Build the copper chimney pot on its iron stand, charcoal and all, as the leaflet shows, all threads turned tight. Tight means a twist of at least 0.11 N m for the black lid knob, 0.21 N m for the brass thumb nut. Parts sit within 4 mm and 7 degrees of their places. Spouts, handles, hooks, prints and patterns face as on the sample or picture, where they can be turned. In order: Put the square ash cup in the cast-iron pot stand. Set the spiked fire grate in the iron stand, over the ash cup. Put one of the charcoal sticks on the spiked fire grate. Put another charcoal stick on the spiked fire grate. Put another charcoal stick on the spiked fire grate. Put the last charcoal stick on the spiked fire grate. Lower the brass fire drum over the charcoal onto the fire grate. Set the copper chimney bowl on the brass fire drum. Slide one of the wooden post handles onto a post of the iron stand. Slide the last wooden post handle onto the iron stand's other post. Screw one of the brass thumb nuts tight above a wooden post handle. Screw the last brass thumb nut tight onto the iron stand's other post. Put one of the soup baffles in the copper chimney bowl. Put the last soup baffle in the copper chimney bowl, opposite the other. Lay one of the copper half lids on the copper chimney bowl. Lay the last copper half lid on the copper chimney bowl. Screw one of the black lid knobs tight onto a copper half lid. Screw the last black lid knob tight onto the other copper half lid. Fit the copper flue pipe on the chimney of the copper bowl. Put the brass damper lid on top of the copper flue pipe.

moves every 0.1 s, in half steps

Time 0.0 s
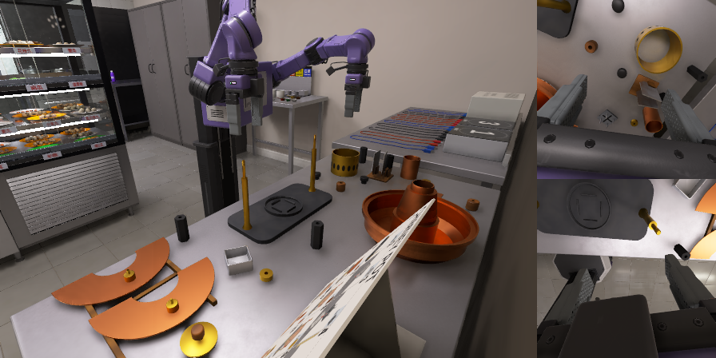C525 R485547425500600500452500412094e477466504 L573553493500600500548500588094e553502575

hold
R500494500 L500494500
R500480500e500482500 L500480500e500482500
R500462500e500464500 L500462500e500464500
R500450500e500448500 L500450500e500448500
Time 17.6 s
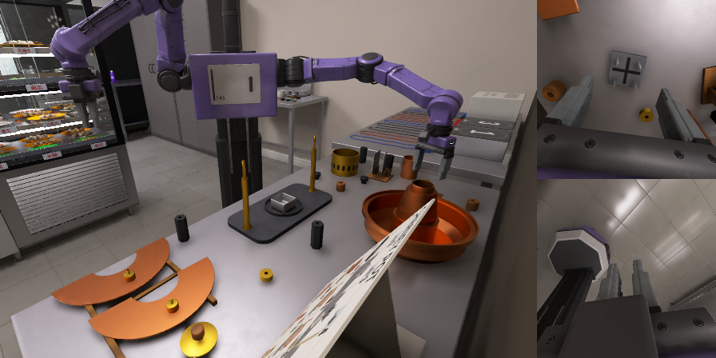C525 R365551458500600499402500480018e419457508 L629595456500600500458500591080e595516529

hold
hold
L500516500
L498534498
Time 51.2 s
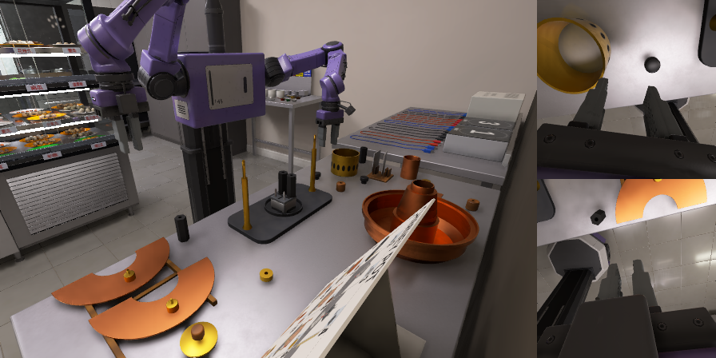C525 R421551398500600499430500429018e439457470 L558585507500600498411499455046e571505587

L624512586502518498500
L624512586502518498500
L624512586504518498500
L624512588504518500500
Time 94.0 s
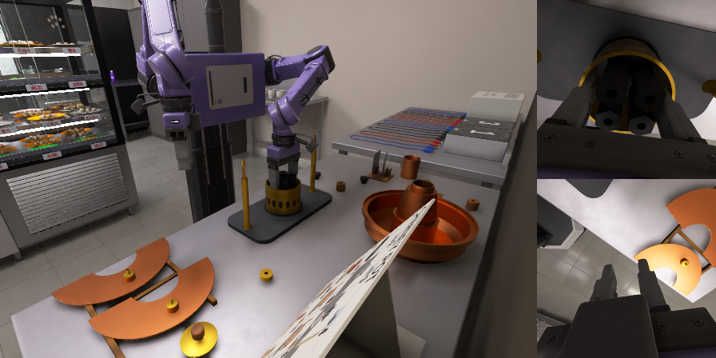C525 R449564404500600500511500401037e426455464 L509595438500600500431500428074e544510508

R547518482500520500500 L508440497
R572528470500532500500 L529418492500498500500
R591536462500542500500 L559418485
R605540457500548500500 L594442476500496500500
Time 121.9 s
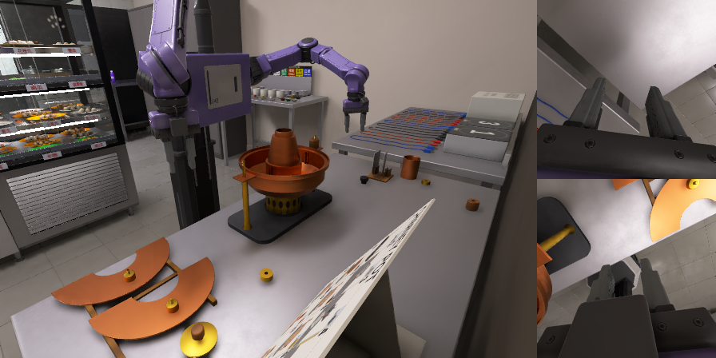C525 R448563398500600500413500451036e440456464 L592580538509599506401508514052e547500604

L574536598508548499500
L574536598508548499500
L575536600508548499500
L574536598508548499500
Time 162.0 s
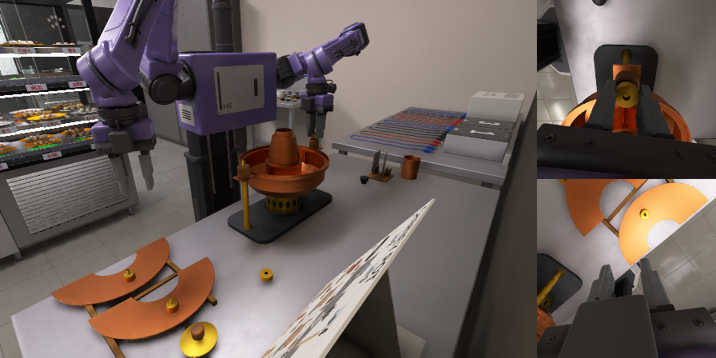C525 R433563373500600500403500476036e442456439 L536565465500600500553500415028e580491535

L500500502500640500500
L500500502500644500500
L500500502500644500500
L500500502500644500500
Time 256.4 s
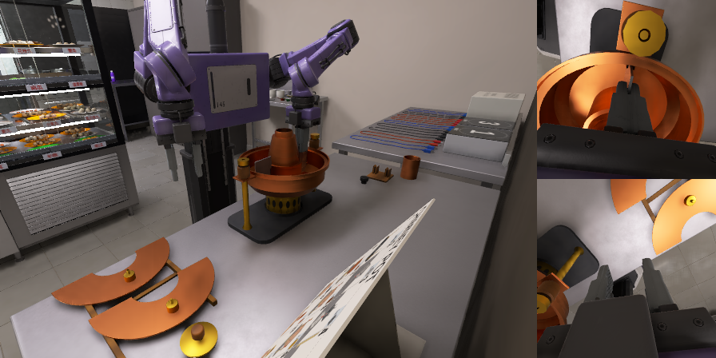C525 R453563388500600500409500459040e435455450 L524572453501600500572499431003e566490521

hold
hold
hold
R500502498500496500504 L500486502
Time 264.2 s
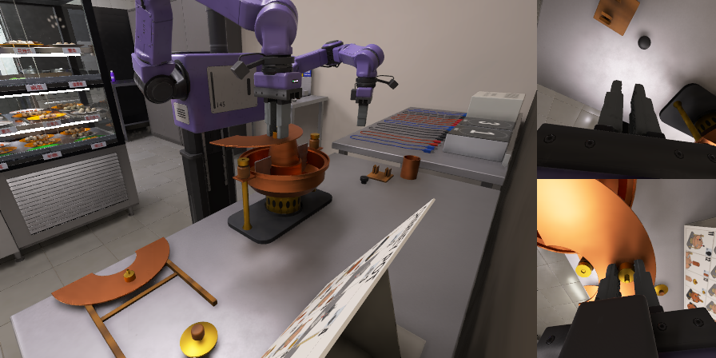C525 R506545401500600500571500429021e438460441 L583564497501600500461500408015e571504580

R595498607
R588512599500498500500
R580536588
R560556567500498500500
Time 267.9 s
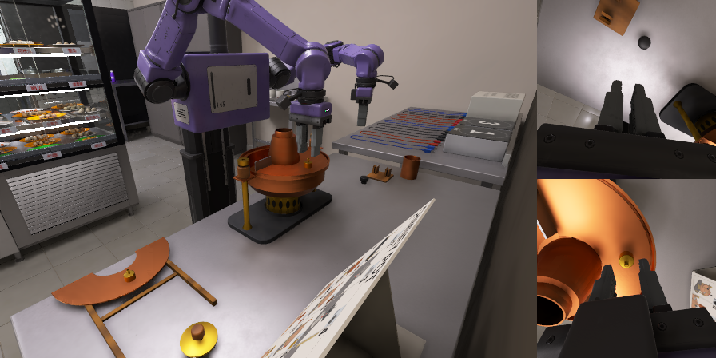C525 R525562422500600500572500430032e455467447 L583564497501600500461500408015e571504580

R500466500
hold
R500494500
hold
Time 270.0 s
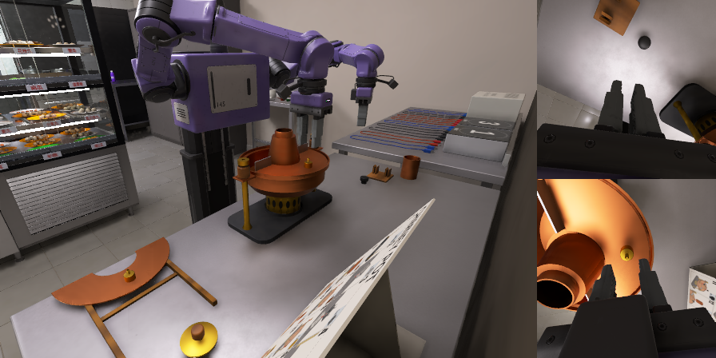C525 R525558423500600500572500431032e443485416 L583564497501600500461500408015e571503580

R496474496500500500512
R485452491
R454446472
R418460453e414484475
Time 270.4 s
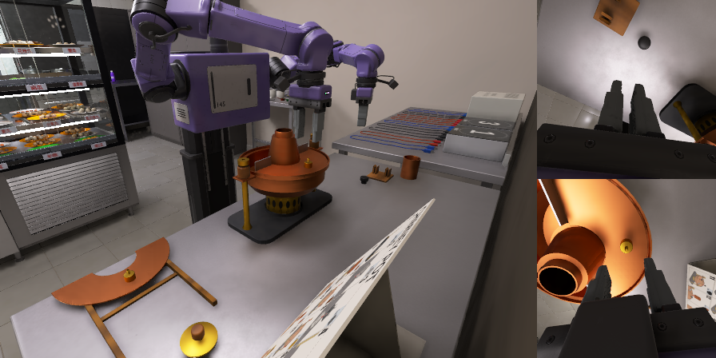C525 R523552421500600500572500431044e440482416 L584564497501600500461500408015e571503580

R390486435e388498461
R376506428500498500500e378510460
R371522424e375520464
R371528426e373528470
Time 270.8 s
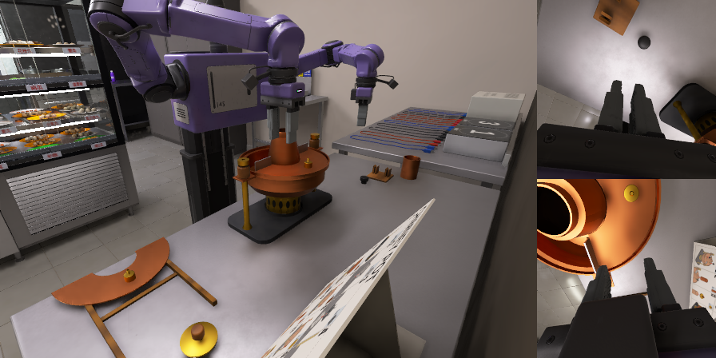C525 R504551410501600500572500431044e421483410 L583564497501600500461500408015e571503580

R374530428e376536478
R373532426e376544484
R373542426
R376550428500498502500
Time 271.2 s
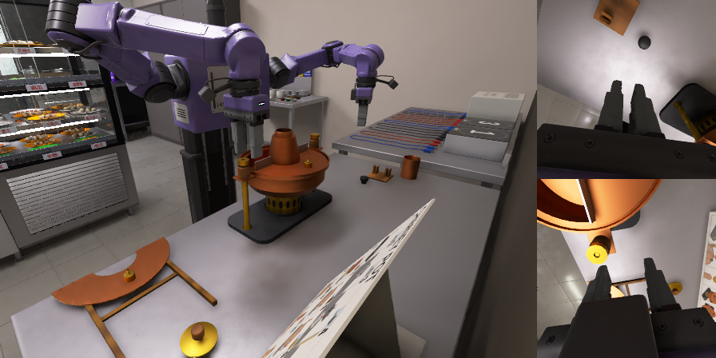C525 R484556399501600500573499431044e401489407 L583564497500600500461500408015e571504580

R378560430
R380566432
R382568432
R382570434e407582520
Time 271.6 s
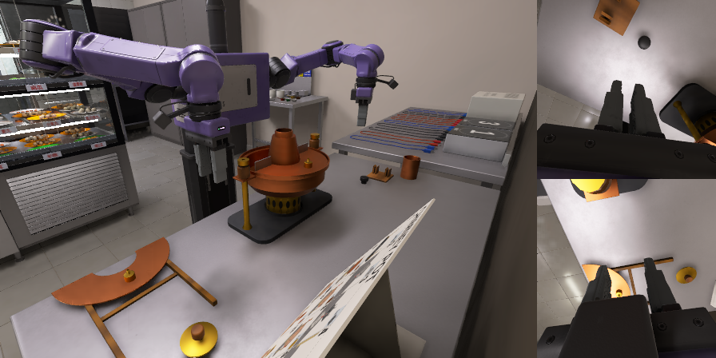C525 R465566387501600500573500432044e384500408 L583564497501600500461500408015e571504580

R382570432
R382570432
R382570432498498502500
R382570432
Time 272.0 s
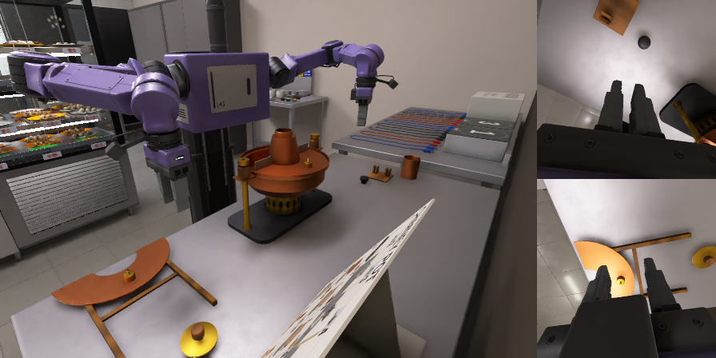C525 R446577376501600500573500432044e371512413 L583564497501600500461500408015e571503580

R382570434
R386566433
R401558444
R422546456
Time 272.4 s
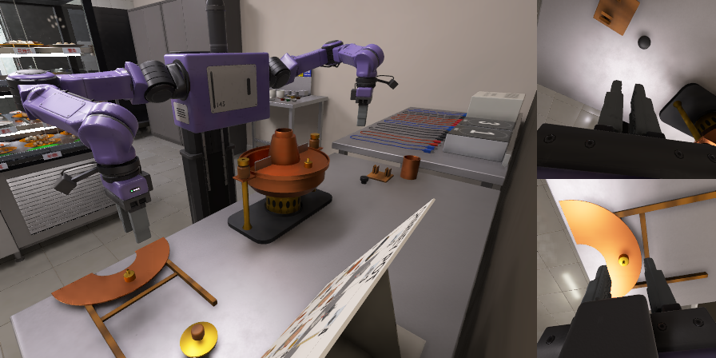C525 R428588366500600500574500433044e363521418 L583564497501600500461500408015e571503580

R452528474
hold
hold
R498500498500500500500
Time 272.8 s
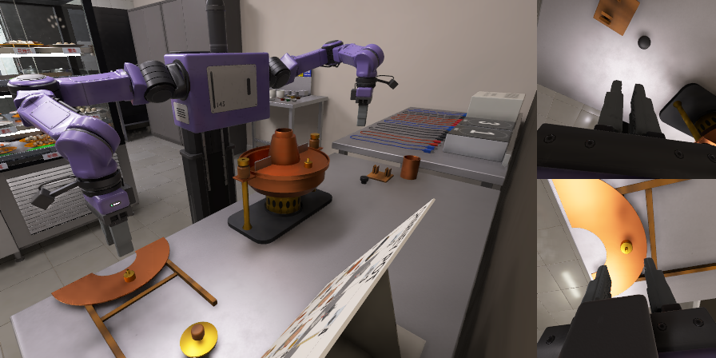C525 R422591363500600500574500433044e362524420 L583564497501600500461500408015e571503580

hold
hold
hold
R502518500
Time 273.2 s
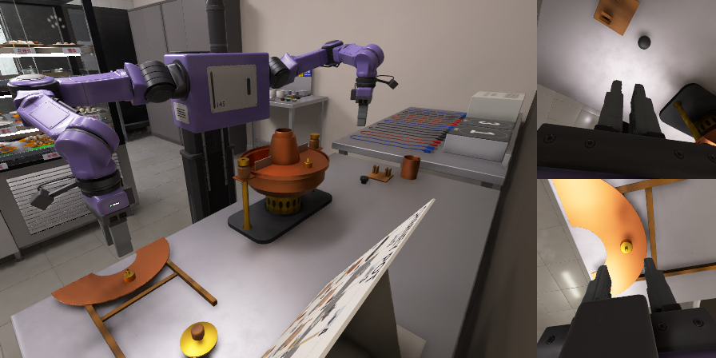C525 R422591363500600500574500433044e362524420 L583564497501600500461500408015e571503580

R502538500
R502558500
R500566500500498500500
R500566500
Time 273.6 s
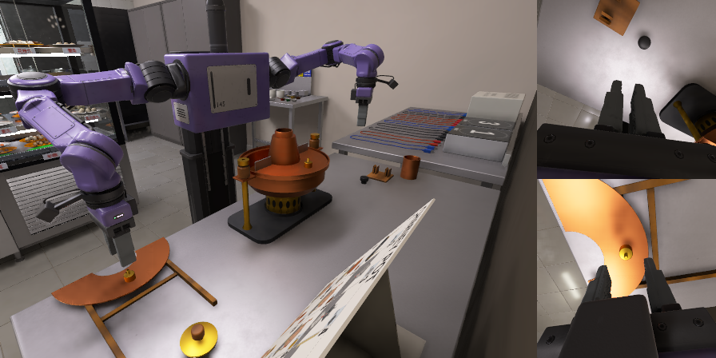C525 R422599363500600500574500433044e363522418 L583564497501600500461500408015e571503580

R500560500
R500556500
R502550500
R500538500
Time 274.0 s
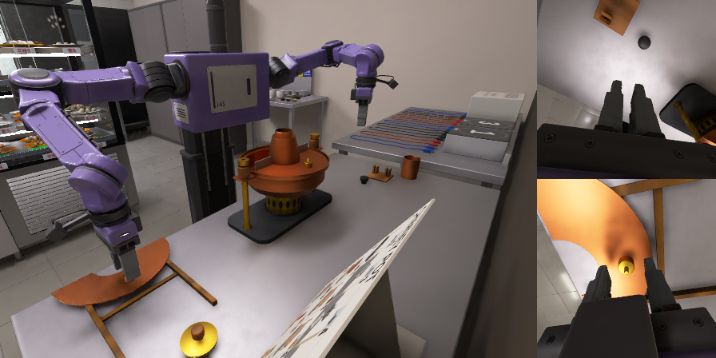C525 R422608363500600501574500433044e366520416 L583564497501600500461500408015e571503580

R500526500
hold
hold
R500502500
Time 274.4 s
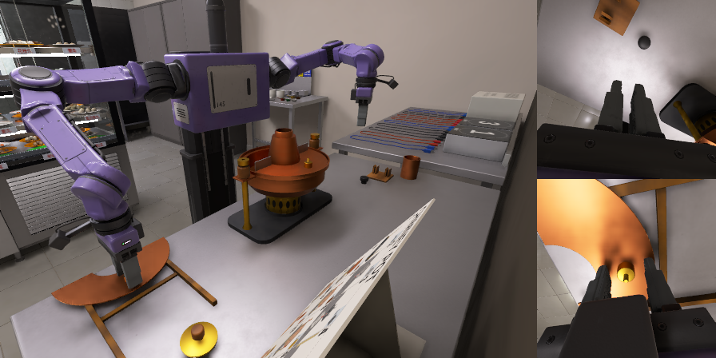C525 R422612363500600500574500433044e368520415 L583564497501600500461500408015e571503580

hold
R500500500500500500460
R500500500500500500460
R500500500500500500466
hold
R502484502500498500500
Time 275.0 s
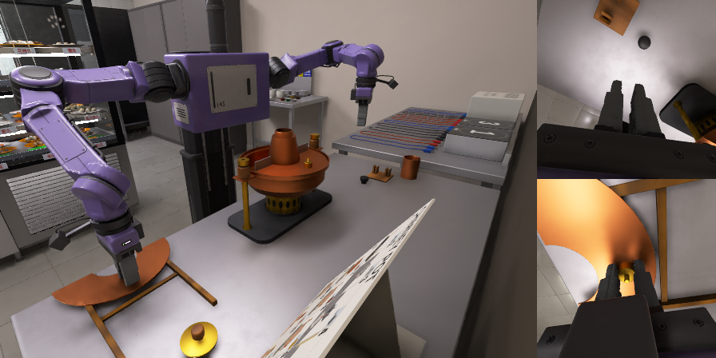C525 R422612363500600500574500433021e368520414 L583564497501600500461500408015e571503580

R504456506500494500500
R513434517500486500500
R523424532500472500500
R532428544500460500500
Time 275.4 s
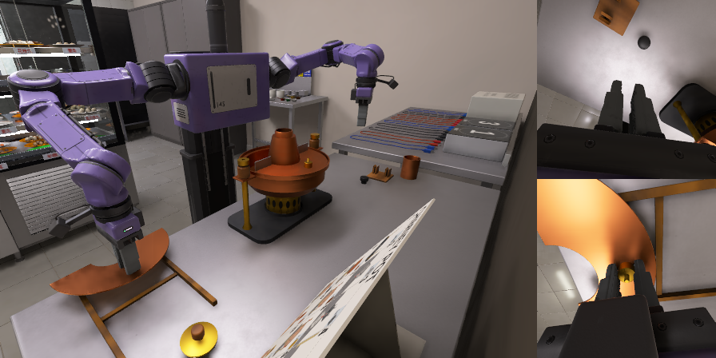C525 R424604365500600500579500438021e364522417 L583564497501600500461500408015e571503580

R538434549500452500500
R540442549500450500500
R540446551500450500500
R540446551500450500500
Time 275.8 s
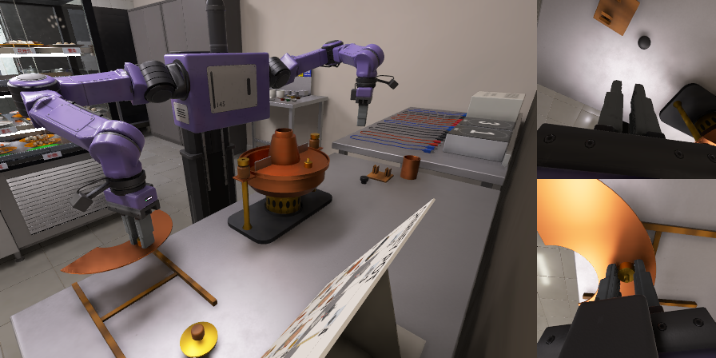C525 R430594372500600500592500462021e362523420 L583564497501600500461500408015e571503580

R539446553500450500500
R538446551500450500500
R540448551500450500500
R540448551500450502500
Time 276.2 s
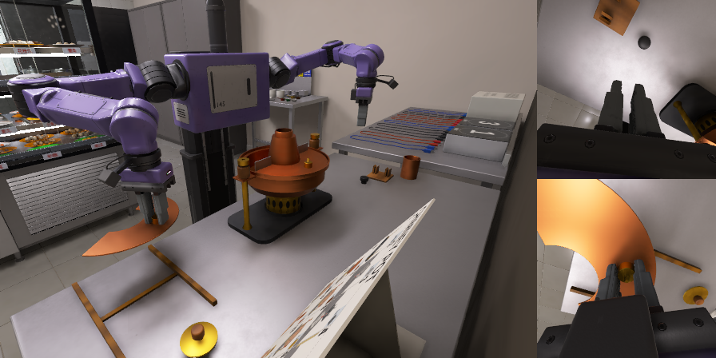C525 R436586381501600499599499489021e362523420 L583564497501600500461500408015e571503580

R540448551500450502500
R540446551502450500500
R539446553502450500500
R538446551500450500500
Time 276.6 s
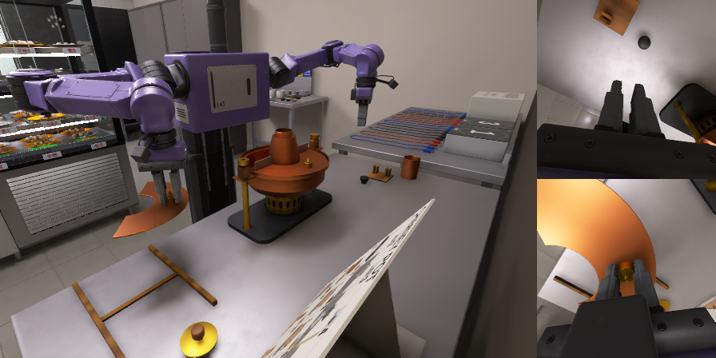C525 R443577389500600500599500517021e364519418 L583564497501600500461500408015e571503580

R538446551500450500500
R538448551500450500500
R540448551500450500500
R540448551500450500500
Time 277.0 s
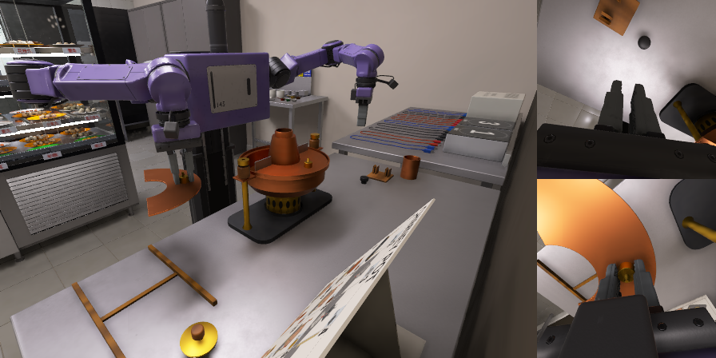C525 R449569397500600500590500544021e367514415 L583564497501600500461500408015e571503580

R540448551500452500500
R538448551500452500500
R538448551500452500500e535462485
R539452553500450500500e535460487
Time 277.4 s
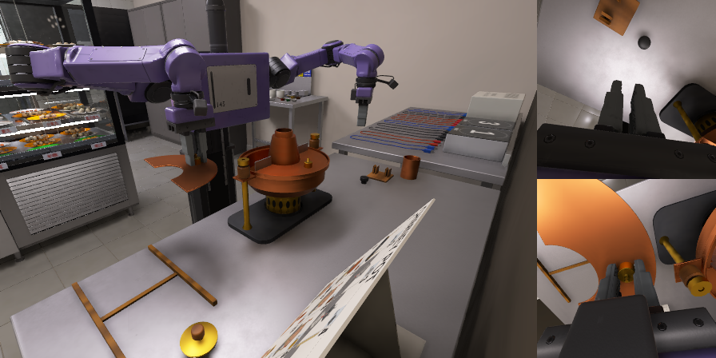C525 R456561405500600500574500567021e372507413 L583564497501600500461500408015e571503580

R538456551500450500500e539462487
R540462551500450500500
R540466551500450500500
R540470551500450500500
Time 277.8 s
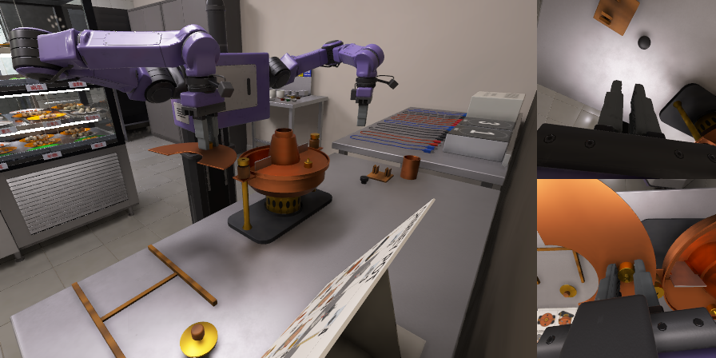C525 R462554413500600500552500585021e378500411 L583564497501600500461500408015e571503580

R538472551500450500500
R538474551500450500500
R538474551500450500500
R538474551500452500500
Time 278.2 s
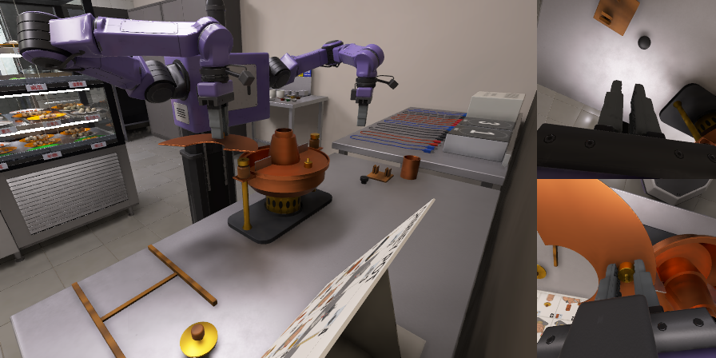C525 R469550422500600500526500597021e386494409 L583564497501600500461500408015e571503580

R538474551500452500500
R540476551500452500500
R540480551502450500500
R540484551502450500500
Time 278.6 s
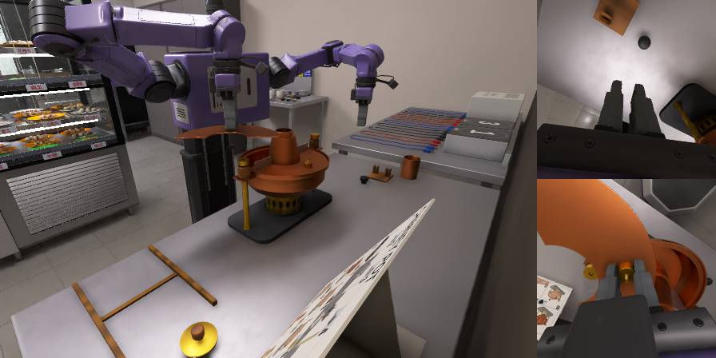C525 R475546430500600500499500600021e394489409 L583564497501600500461500408015e571503580

R538488551500450500500
R538490551500450498500
R538494551500450498500
R538496551500452500500
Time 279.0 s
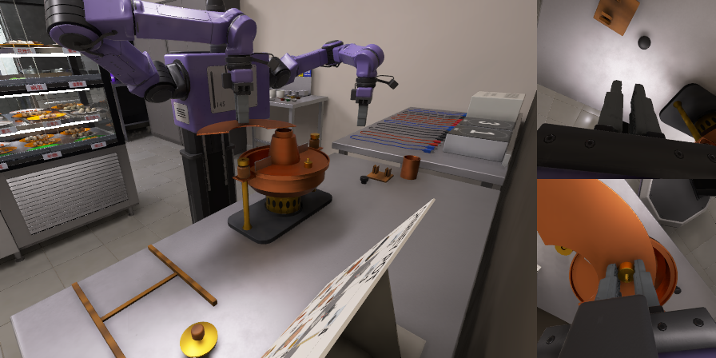C525 R482545438500600500470500596021e403486408 L583564497501600500461500408015e571503580

R538498551500452500500
R538498551500452500500e564500497
R540498551500450498500
R538512549500452500500
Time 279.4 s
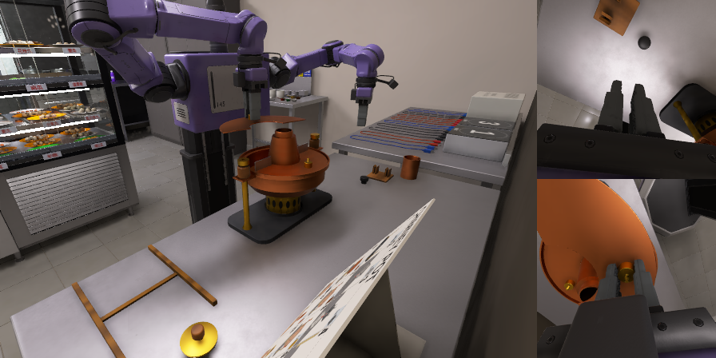C525 R488545446500600500446500584021e414485408 L583564497501600500461500408015e571503580

R536534545500456500500
R527556536500466500500
R516566523
R505558510
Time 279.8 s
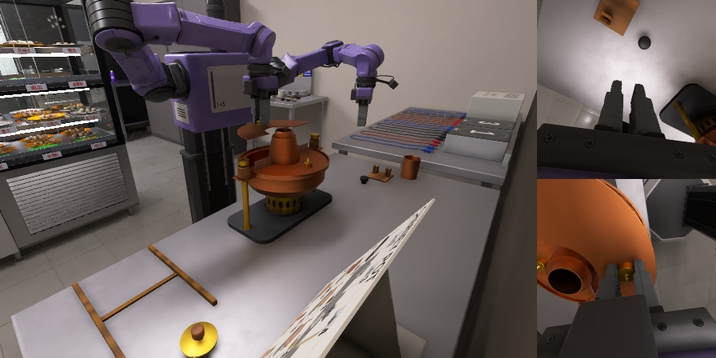C525 R494552453499600500429500570021e424488407 L583564497501600500461500408015e571503580

R500536502500498498500
hold
hold
hold
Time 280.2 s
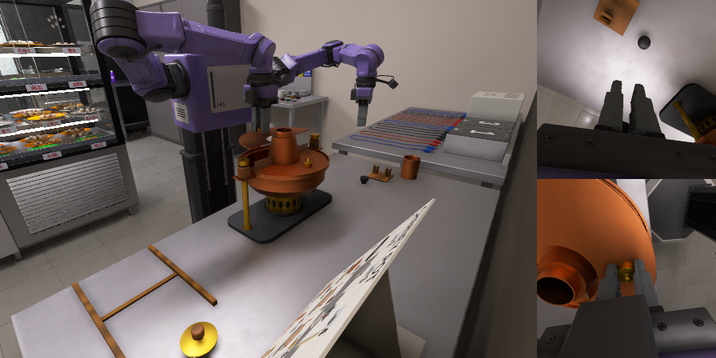C525 R494556453500600500428500570021e425491406 L583564497501600500461500408015e571503580

hold
R498518502
R496536504
R496548504
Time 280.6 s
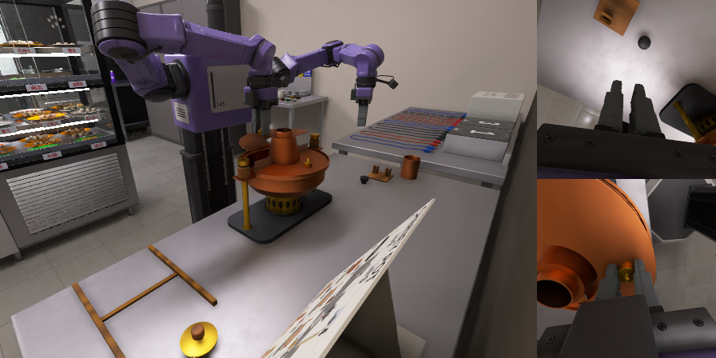C525 R493559453500600500428500570021e425492406 L583564497501600500461500408015e571503580

R498546504
R500540500
R500536500
R502530498
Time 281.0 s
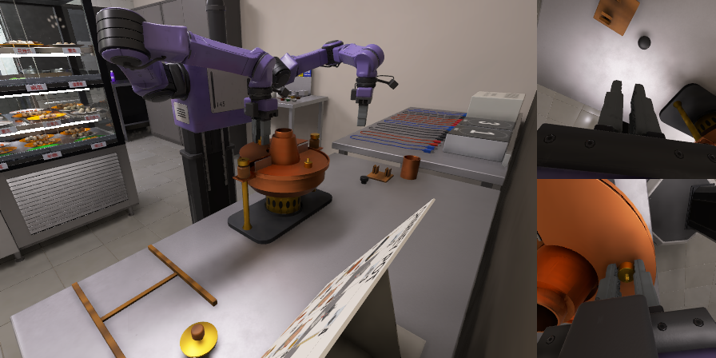C525 R493566453500600500428500570021e427495405 L583564497501600500461500408015e571503580

R502528498e508520495
R502524498e505522494
R502520498e503520494
R500518500e504514496
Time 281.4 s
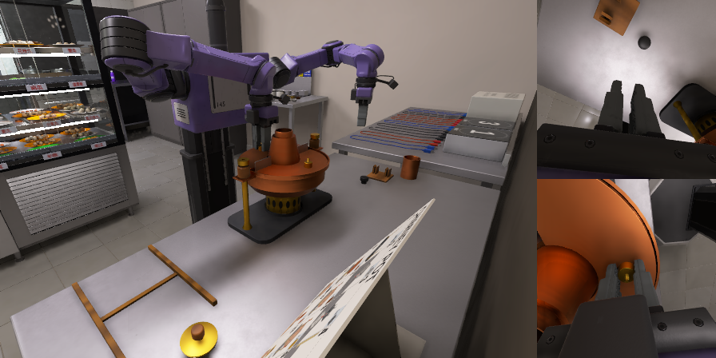C525 R494571453500600500428500570021e428498404 L583564497501600500461500408015e571503580

R500516500e504510498
R500512500e504506500
R500506500e502504500
hold
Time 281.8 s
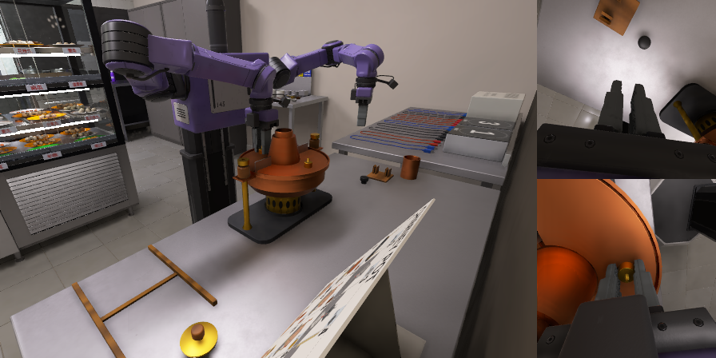C525 R494573453500600500428500570021e429499403 L583564497501600500461500408015e571503580

hold
R500504500500500500511
hold
hold
hold
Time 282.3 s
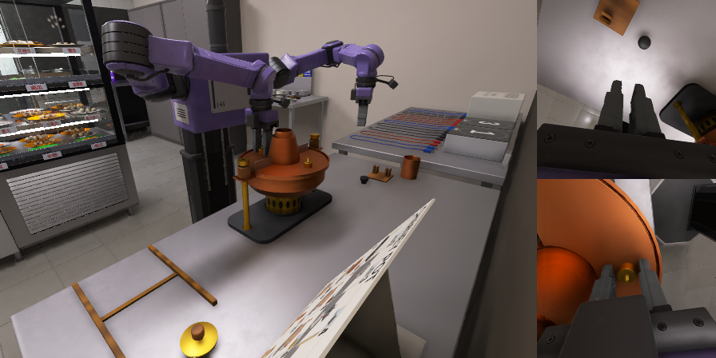C525 R494573453500600500428500570032e429500403 L583564497501600500461500408015e571504580

R500496500 L500502500500500500538
R500476500 L501516494500496500500
R500448498 L503536488500490502500
R493418489500506500500 L508564477500482502500
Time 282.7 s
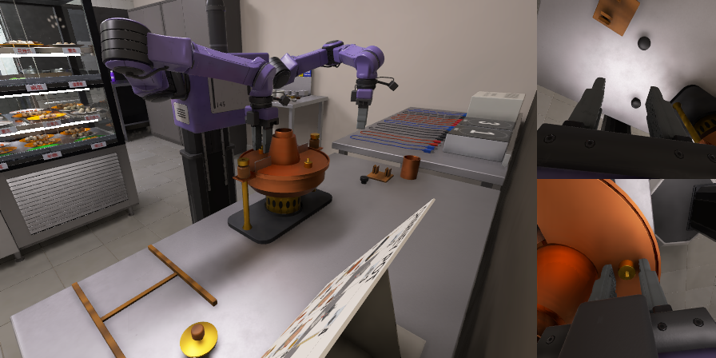C525 R494570453500600500428500570032e428498404 L584566496500600500463500407053e572503579

R486402477500512500500 L511588469500474500500
R470420454500524500500 L515606465500470500500
R458452431500536500500 L515612461500468500500
R449482414500544500500 L515614461500468500500
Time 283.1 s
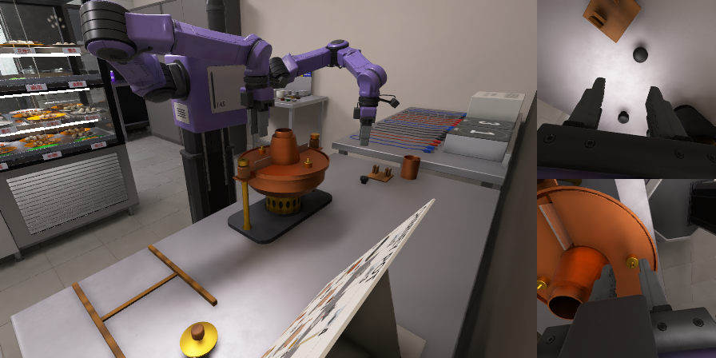C525 R490557447501600500436501577032e418491405 L586581491500600501478500403053e575504571

R444496408500548502500 L513608461500470500500
R442500408500548502500e403526496 L511592469500474500500
R442502408500548502500 L508570477498480500500
R444502408500548500500 L507542485
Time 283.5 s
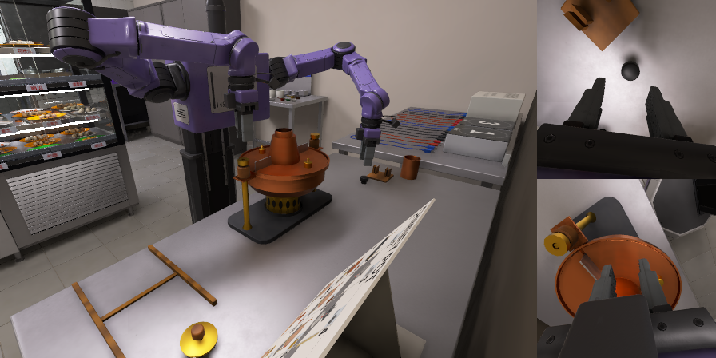C525 R481556432500600500459500591032e402495404 L588597486499600501493501400053e578507561

R444502406500548500500
R442504406500548500500
R442506406498548502500
R442512406498550502500
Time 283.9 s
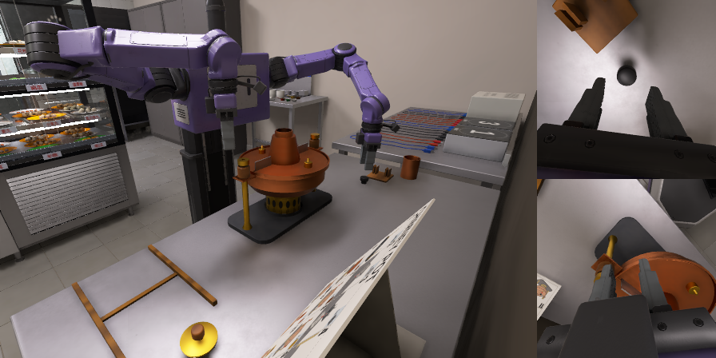C525 R472557417501600501485500599032e388500406 L588599485499600500495500400053e578508559

R444516406498550502500
R444520406500550500500
R444524406500548500500
R444524408500548500500
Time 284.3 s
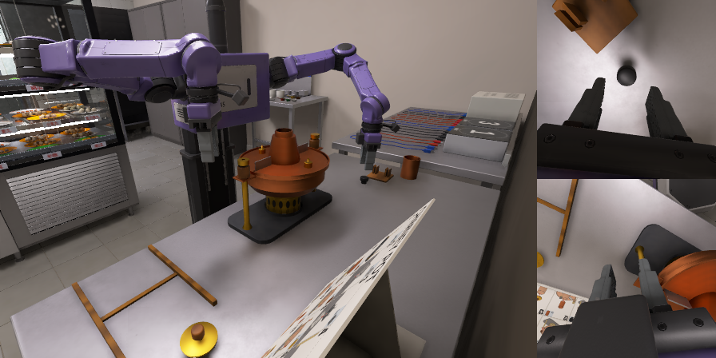C525 R463560402501600501513499599032e379506409 L588599485499600500495500400053e578508559

R447524412498546502500
R454520426498540502500
R465514441498530502500
R479510464498518500500
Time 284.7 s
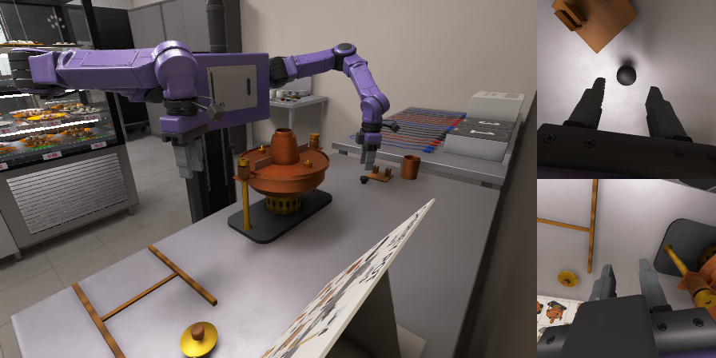C525 R455563390500600500535500594032e374510411 L588599485499600500495500400053e578508559

hold
hold
hold
hold
hold
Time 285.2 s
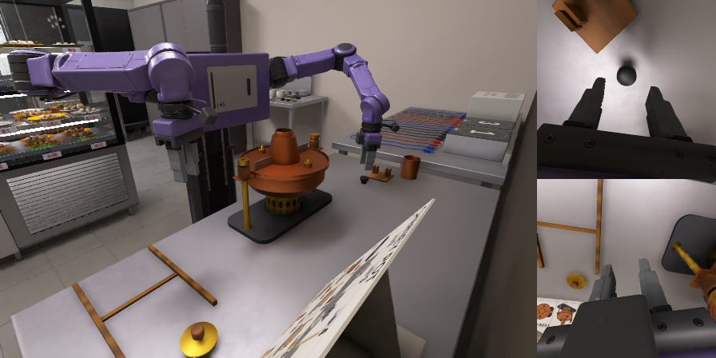C525 R453564387500600500539500592032e373511412 L588599485499600500495500400053e578508559

L500516500
L500532500
L500548500
L502552500500498498500
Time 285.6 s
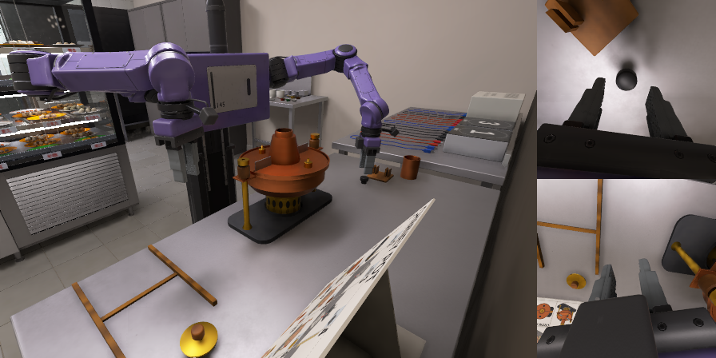C525 R453564387500600500539500592032e373511412 L588604485499600500495500400053e579509558

L502550500
L500544500
L500534502
L500524500
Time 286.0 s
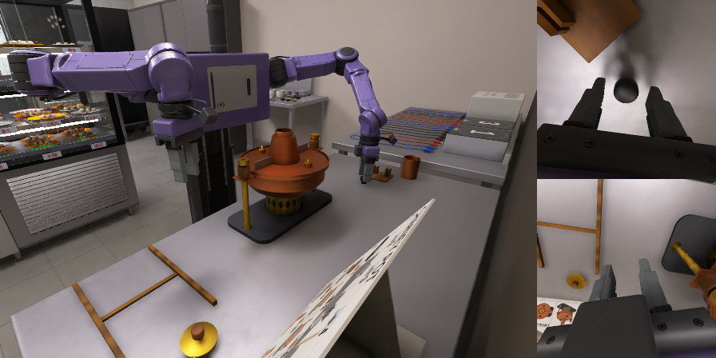C525 R454564387500600500539500592032e373511412 L588611485500600500496500400053e579512555

hold
hold
hold
hold
L500500502500500500460
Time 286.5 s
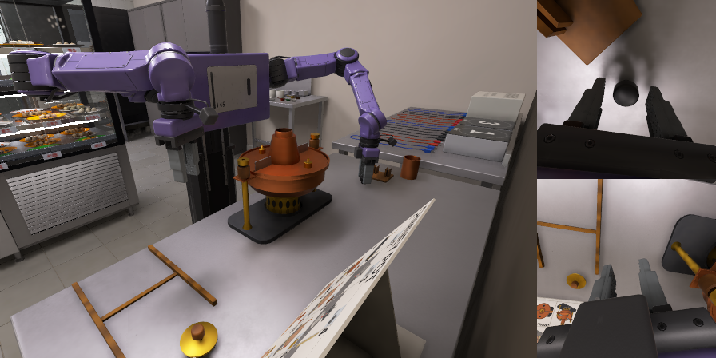C525 R454564387500600500539500592032e373511412 L588613485500600500496500400053e579512555

L500500502500500500460
L500500502500500500467
L500500500
L498484496
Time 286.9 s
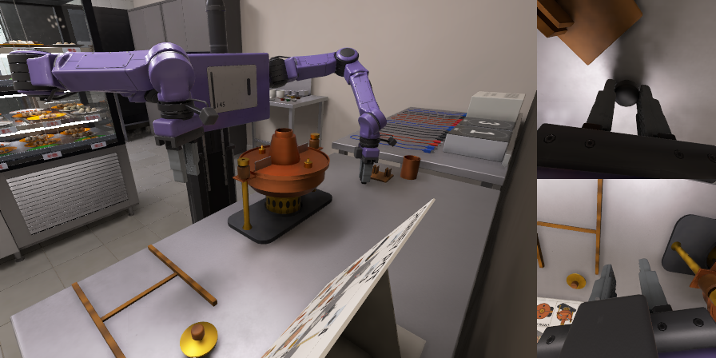C525 R454564387500600500539500592032e373511412 L588613485500600500496500400029e579512555

L493456493500498500500
L478426476500490500500
L456408455500478500500
L435402437500470500500
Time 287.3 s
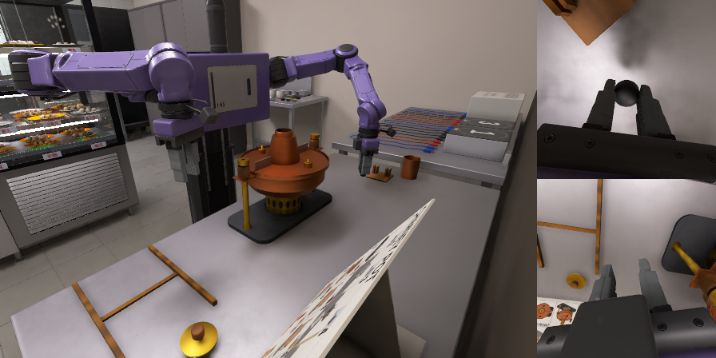C525 R454564387500600500539500592032e373511412 L584601480500600500503500400029e579509555

L423402424500464500500
L419404418500462502500
L417406417500460502500
L417408417500460502500
